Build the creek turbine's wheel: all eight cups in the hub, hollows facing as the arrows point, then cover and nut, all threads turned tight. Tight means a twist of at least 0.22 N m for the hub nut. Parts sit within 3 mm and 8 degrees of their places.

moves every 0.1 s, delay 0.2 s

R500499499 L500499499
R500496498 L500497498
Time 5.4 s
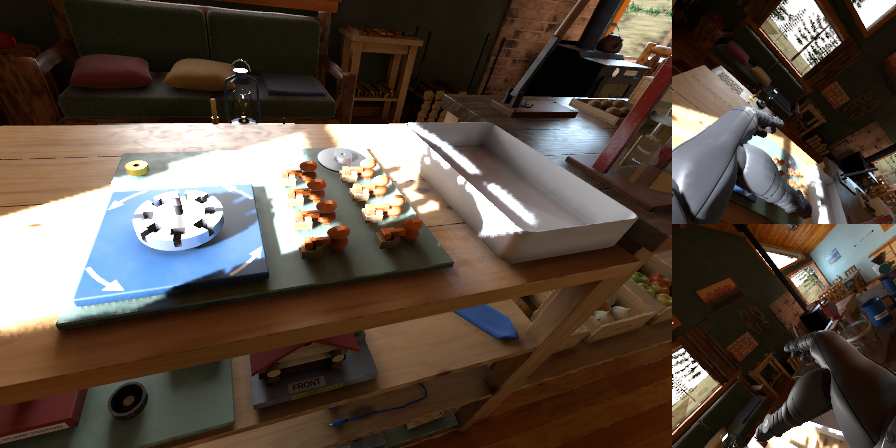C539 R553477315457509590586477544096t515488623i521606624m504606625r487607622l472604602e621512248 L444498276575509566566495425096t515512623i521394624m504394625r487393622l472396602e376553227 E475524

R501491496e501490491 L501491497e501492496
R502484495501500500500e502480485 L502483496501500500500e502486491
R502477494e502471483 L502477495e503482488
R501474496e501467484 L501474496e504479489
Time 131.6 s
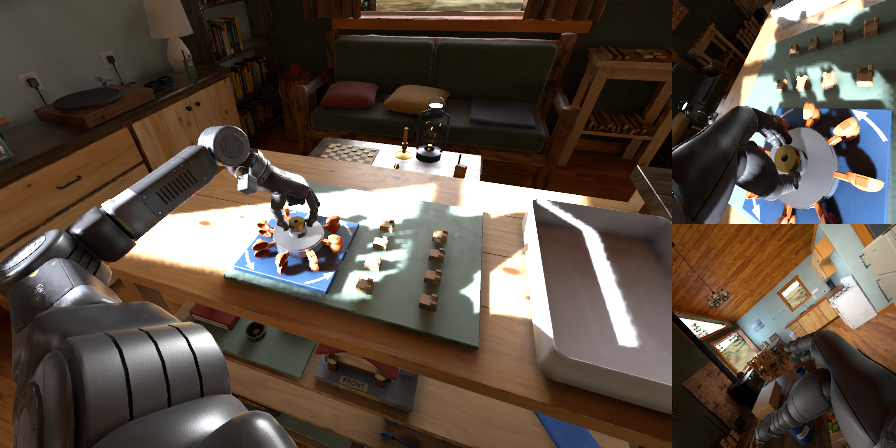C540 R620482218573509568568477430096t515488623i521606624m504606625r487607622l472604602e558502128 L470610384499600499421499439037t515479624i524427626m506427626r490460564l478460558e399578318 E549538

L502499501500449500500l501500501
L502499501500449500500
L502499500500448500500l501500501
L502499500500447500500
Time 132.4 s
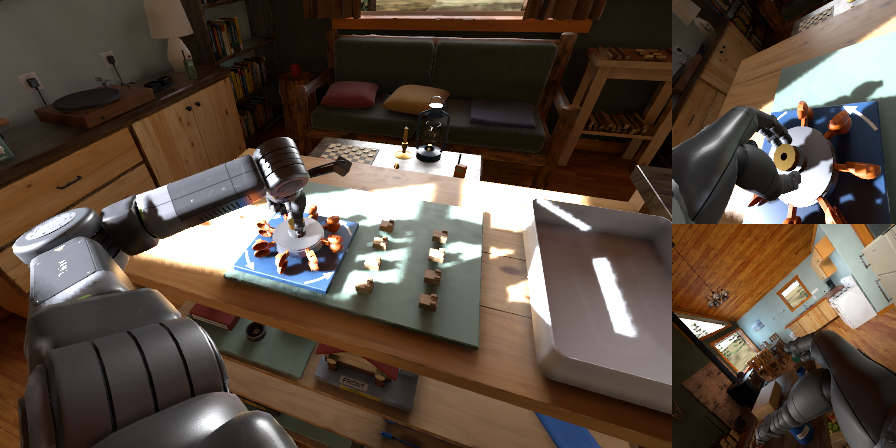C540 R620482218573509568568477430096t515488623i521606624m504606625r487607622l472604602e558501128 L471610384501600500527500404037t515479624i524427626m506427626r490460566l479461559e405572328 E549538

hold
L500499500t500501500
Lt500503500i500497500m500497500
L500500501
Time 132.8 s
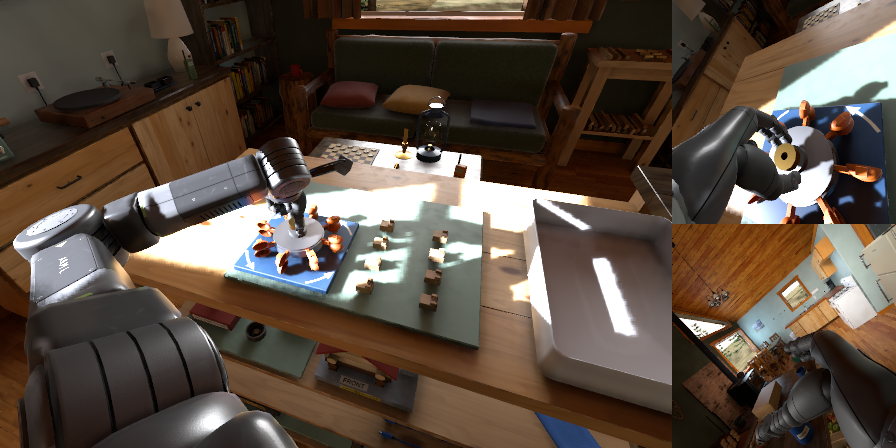C540 R620482218573509568568477430096t515488623i521606624m504606625r487607622l472604602e558502128 L471610384501600500527500404037t515479624i524427626m506427626r490460566l479461559e406572328 E549538

L500500501t500503500
L500499500
Lt500501500
hold
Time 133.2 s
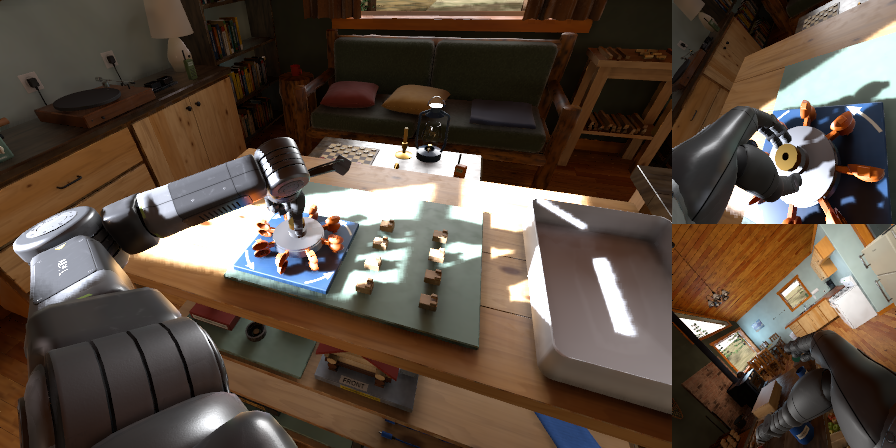C540 R620482218573509568568477430096t515488623i521606624m504606625r487607622l472604602e558502128 L470610384501600500527500404043t515482624i524425626m506424626r490460566l479461559e405572327 E549538

hold
L501500500500508500500t500494500i500506500m500506500
L501500500500518500500
L501500500499533500500i500506500m500506500e489523478
L501499500500545500500t500496500i500506500m500506499
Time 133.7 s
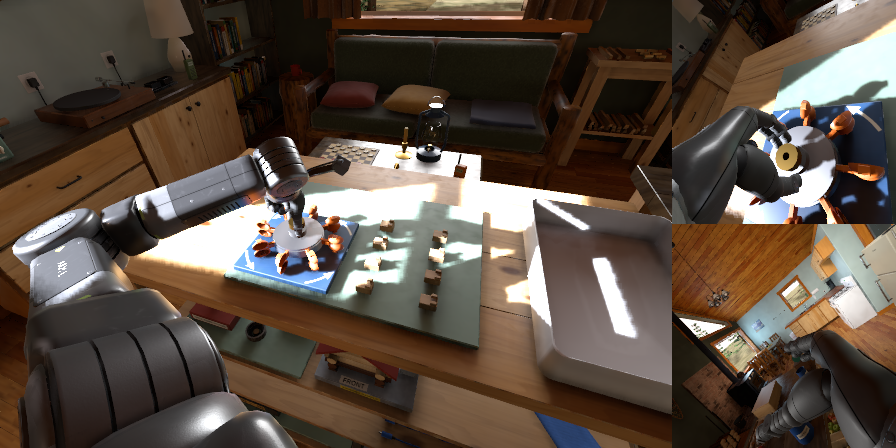C540 R620482218573509568568477430096t515488623i521606624m504606625r487607622l472604602e558502128 L470610384501600500519500402038t515480625i524427626m506427626r490460566l479461559e404577325 E549538

L500499500500551500500t500496500i500501500m500501500
L501500500500551500500t500496500m500501499
L501500500500551500500t500495500
L502500500500552499500t500497499i499506499m500504499
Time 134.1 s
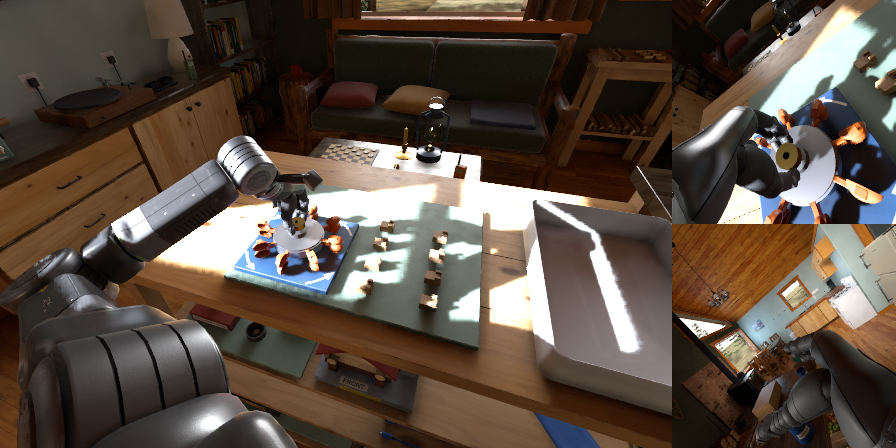C540 R620482218573509568568476430096t515488623i521606624m504606625r487607622l472604602e559502128 L470610385500600498456499410030t515475625i524428626m506430626r490460566l479461559e401584316 E549538

L501499500500552499500t500492498i499509498m500507498r500500498l500500499
L501499501500553500500t500487496i499510498m500509497r500500497l500500497
L502499500500554500500t501486496i499510498m500509497
L502499499500553500500r500500497e516456532
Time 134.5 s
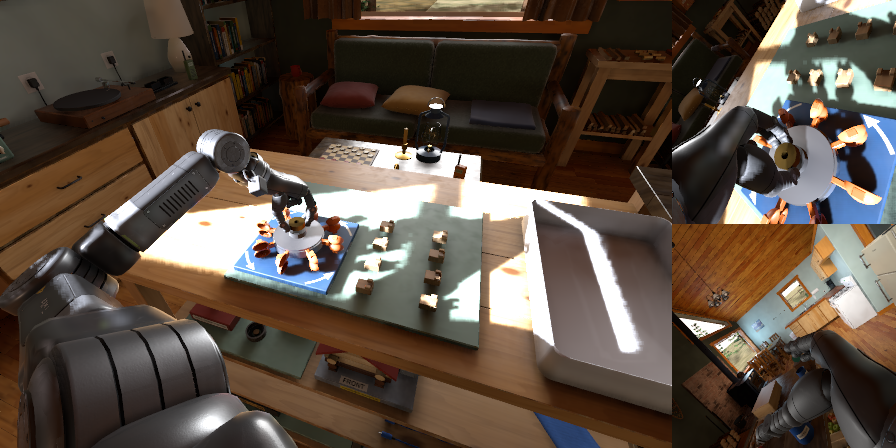C540 R620482218573509568568477430096t515488623i521606624m504606625r487607622l472604602e558502128 L470610385500600499406499466028t515473624i524430626m506431625r490460565l479461558e403579322 E549538

L502499499500550500500m500507498r500500497l501499498
L500498499500544500500l501499498
L499498499500539500500r500500497l500499498
L499498500501540500500
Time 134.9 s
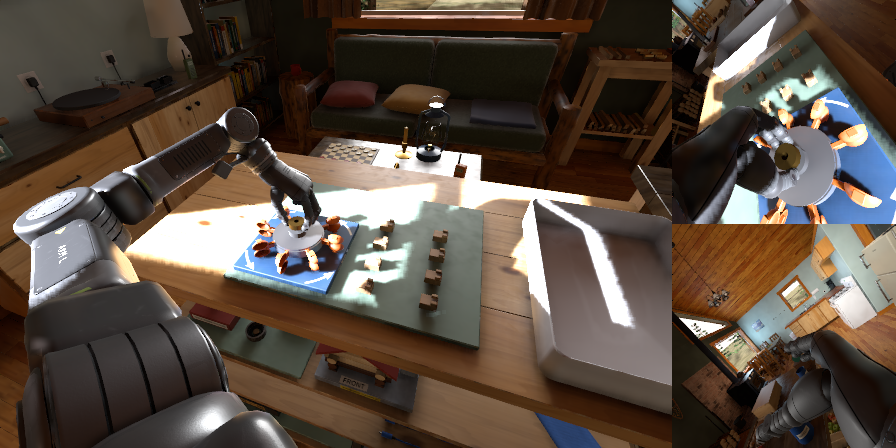C540 R620482218573509568568476430096t515488623i521606624m504606625r487607622l472604602e558502128 L470610385499600499408499539027t515474624i524431626m505432625r490460562l479460555e411554335 E549538

L501499499500542500500m501509497r500499497l500500498
L501499499500546500500
L501499499500550500500r500499498l500499498
L500499499500553501500
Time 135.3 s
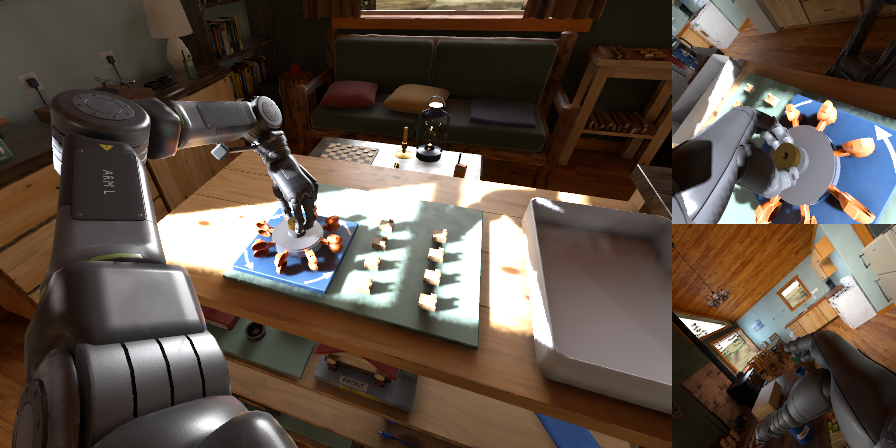C540 R619482218573509568568477430096t515488623i521606624m504606625r487607622l472604602e557501128 L470610385499600500445499584027t514473624i524430626m506431626r490459559l479459553e430538344 E549538

L500499499500554501500m500508497r499499498
L500499499500545501500
L500499499500529501500
L499499499500519501500
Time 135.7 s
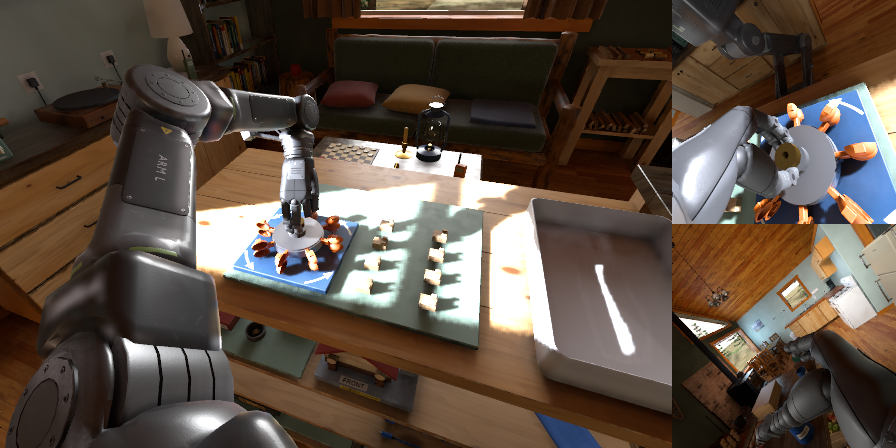C540 R619482218573509568568477430096t515488623i521606624m504606625r487607622l472604602e557501128 L470610385500600501525499597027t515473624i524431626m506431626r490458556l478458552e443535348 E549538

L499499499500517501500e506494500
L499499499500516501500
L500499499500516500500e493508501
L500499499500515500500e483523502
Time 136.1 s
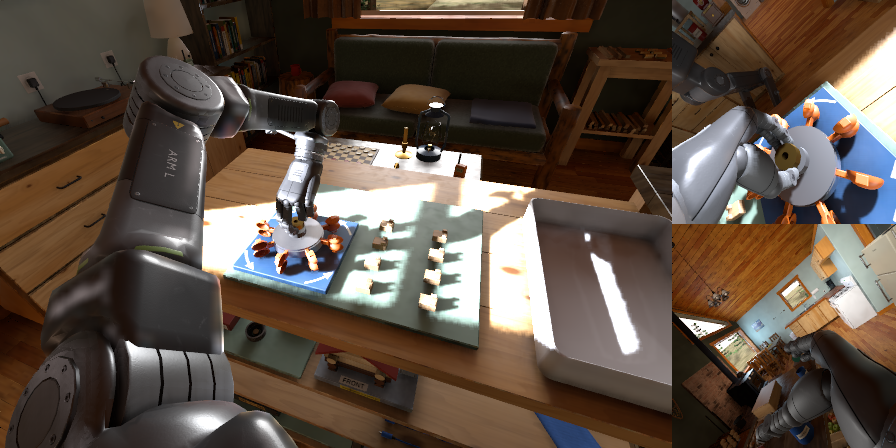C540 R620482218573509568568477430096t515488623i521606624m504606625r487607622l472604602e558502128 L470610385500600501549499587027t515473624i524431626m506432625r490458556l478458551e446533348 E549538

L499499500500509500500
hold
hold
hold
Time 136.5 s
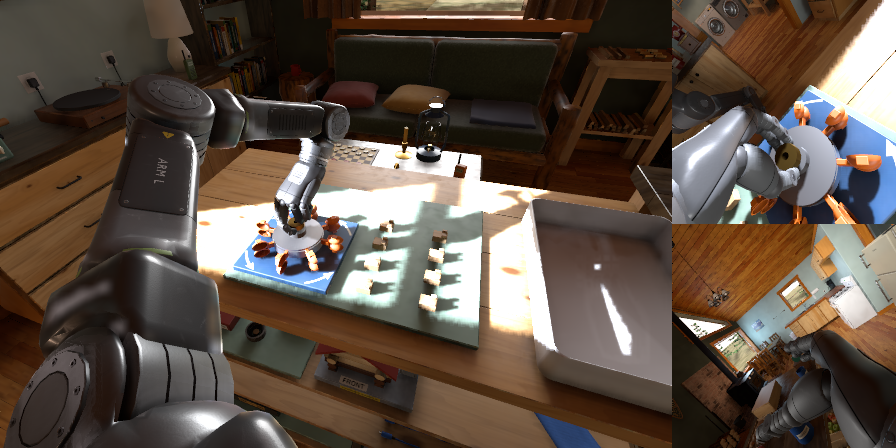C540 R620482218573509568568477430096t515488623i521606624m504606625r487607622l472604602e558502128 L470610385500600501561499579027t515474624i524431626m506432625r490458556l478458551e442539348 E549538

L499499500500492500500t502489498i499506499m500505499r500499500
L499499500500482500500t501496499i500502499m500502499e502497500
L499499500500466500500t501500500i500499500m500499500r500501500e501495499
L499499500500453501500t501501500i500498500r500501500
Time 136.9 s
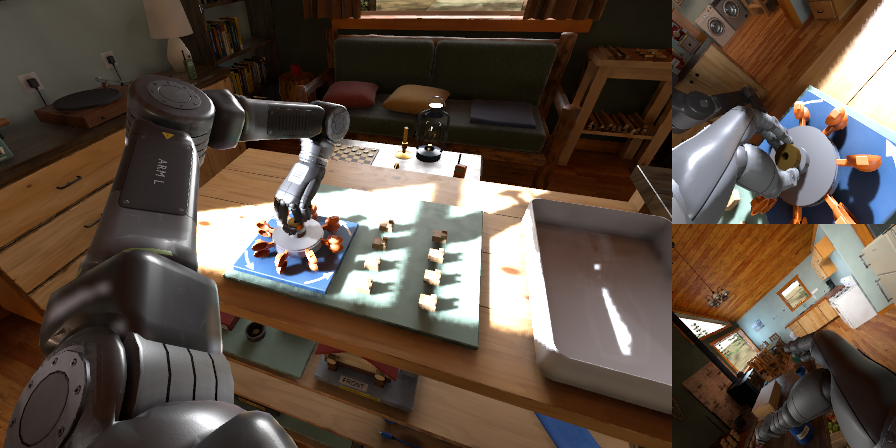C540 R620482218573509568568477430096t515488623i521606624m504606625r487607622l472604602e558502128 L470610385500600501555499583028t514474624i524432626m506432625r490458556l478458551e442538348 E549538

L499499501500447501500t501501500i500497500m500498500
L499499500500444500500t501501500i500497500m500498500
L500499500501445499500t500502500i500497500m500497500
L500499500500445499500m500499499
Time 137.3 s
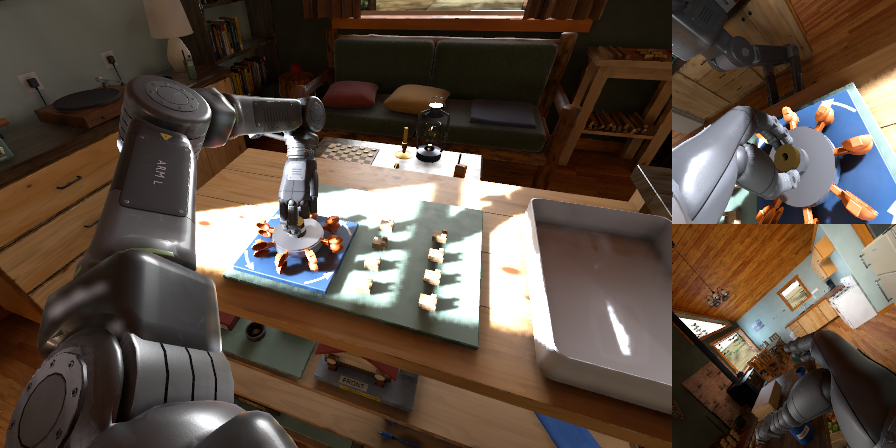C540 R620482218573509568568477430096t515488623i521606624m504606625r487607622l472604602e558502128 L470610385498600500491499600032t514476624i524429626m506429626r490459556l478458551e435540347 E549538

L500499499500445500500
L501499499500446500500
L502500498500446500500m500501500
L502500499500445500500e463566464
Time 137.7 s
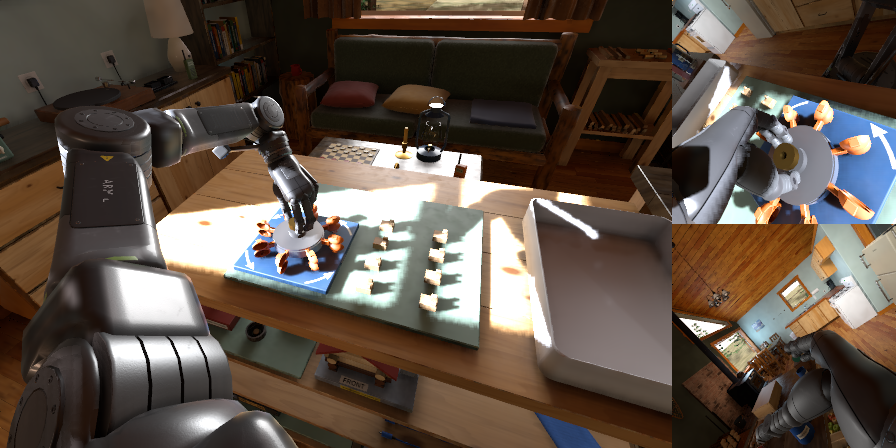C540 R620482218573509568568477430096t515488623i521606624m504606625r487607622l472604602e558502128 L469610385499600500416499555037t514478624i524427626m506426625r490459556l478458551e414551337 E549538

L502500500500445500500i500499500
L500499500500446500500t501500500i499500500r500501502l501502503
L501499499500447500500t501501500r500501506l500501503
L501499499500450500500i500501500
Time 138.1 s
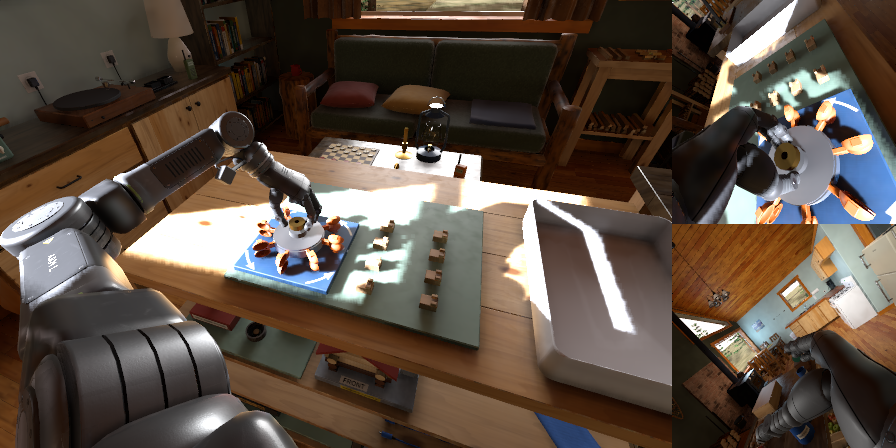C540 R620482218573509568568476430096t515488623i521606624m504606625r487607622l472604602e558502128 L470610385499600500401499488036t514478624i524426626m506427625r490459556l478458552e401575322 E549538

L501500499500450500500l500501505e496517486
L502500500499449500500r500500502e502514495
L502500500500448500500r500500502
L502499500500448500500r500500502
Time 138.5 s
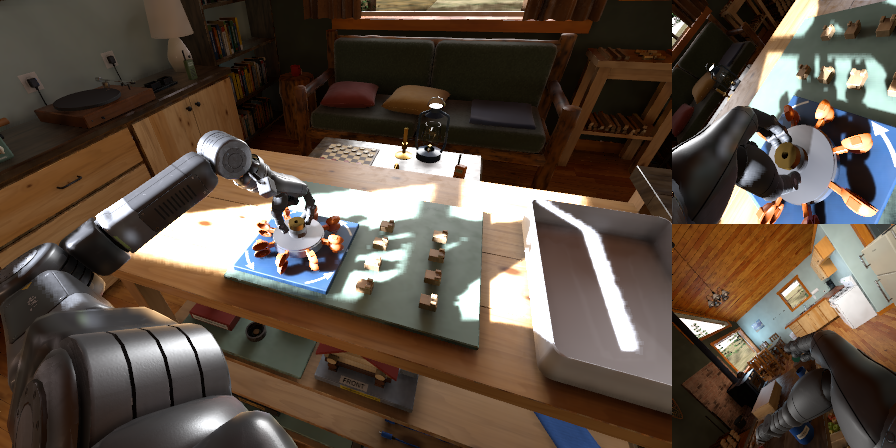C540 R620482218573509568568477430096t515488623i521606624m504606625r487607622l472604602e558501128 L470610384500600499443499418037t515479624i524427626m506427625r490460563l478461557e399582316 E549538

L502499500500448500500r500500502l501500501
L502499501500448500500r500500502
L502499501500449501500
L502499501500450501500
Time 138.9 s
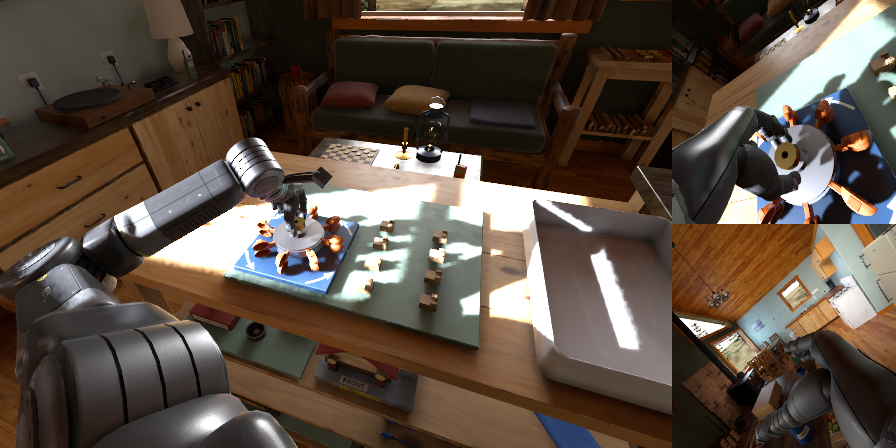C540 R620482218573509568568477430096t515488623i521606624m504606625r487607622l472604602e558501128 L470610384501600499506499400037t515479624i524427626m506427625r490460565l479461559e404574325 E549538

L501498501500458500500
L500497501501475500500
hold
hold
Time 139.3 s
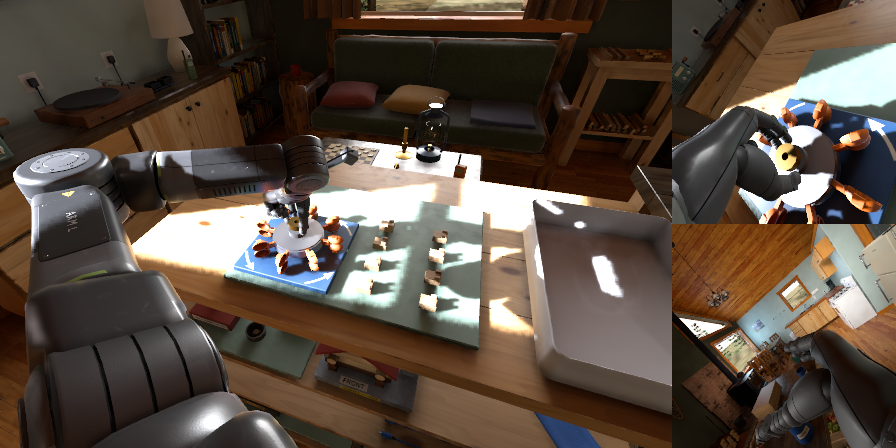C540 R620482218573509568568477430096t515488623i521606624m504606625r487607622l472604602e558501128 L470610384501600501567500425037t515479624i524427626m506427625r490460566l479461559e414547337 E549538

hold
L501500500499508500500t500496500i500506500m500504500
L502500500499518500500t500495500i500507500m500505500
L502501499499531500500i500507500m500505500e476559479
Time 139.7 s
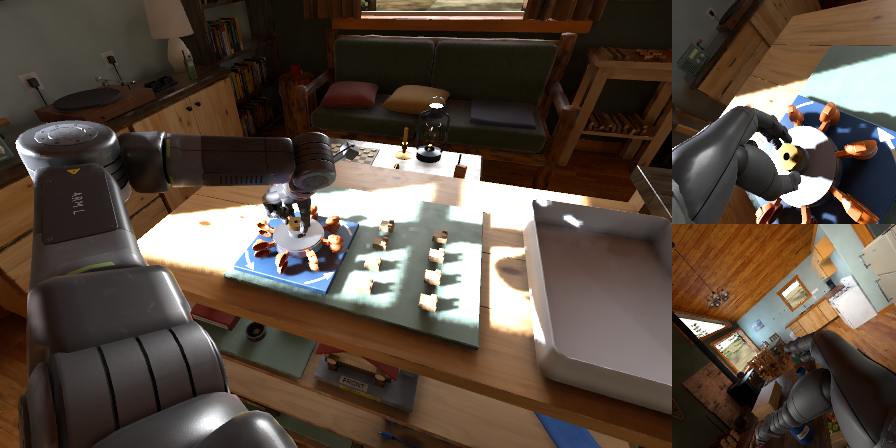C540 R620482218573509568568477430096t515488623i521606624m504606625r487607622l472604602e558502128 L470610384501600501566500425037t515479624i524427626m506427625r490460566l479461559e414549337 E549538

L501500499500541500500t500501500i499502499m500505500e472565468
L498500499500548500500t500497499i499505499m500503499
L500499499501551500500t501491498i499508498m500504498r500500498l500500498e480545463
L502500499501553500500t501486496i499511497m500505497r500500497
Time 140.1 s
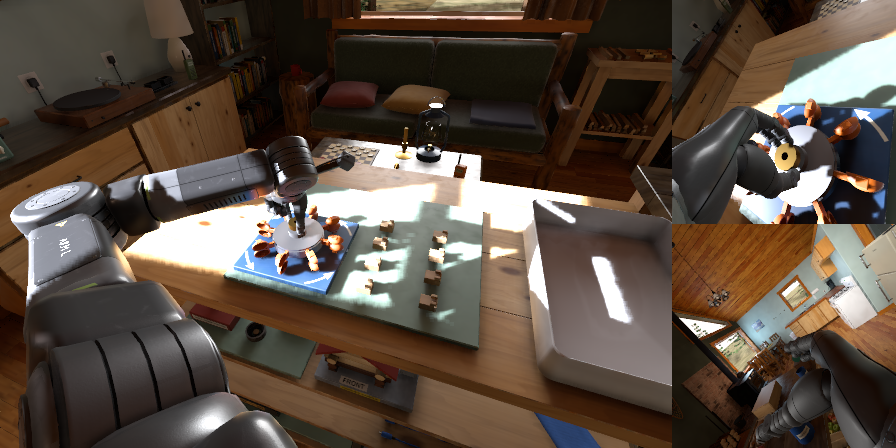C540 R620482218573509568568476430096t515488623i521606624m504606625r487607622l472604602e558502128 L470610384501600499523499403030t515476624i524430626m506432626r490460566l479461559e404574325 E549538

L502500499500553500500t501488497m500506498l501500497e488511479
L502499499500552499500r500500497e491497489
L501499499500551499500i498512497m500506498r500500497l501499498
L501499499500550499500l500500498
